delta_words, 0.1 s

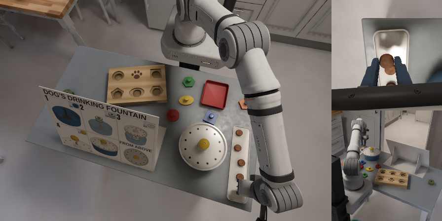R 255 705 -34, 0 100 0, -98 0 19, 27. Base. Camera 761, -4 93 36, 100 5 0

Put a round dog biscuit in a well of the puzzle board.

R left 19 up 34 away 24 tipaway 0 close 2
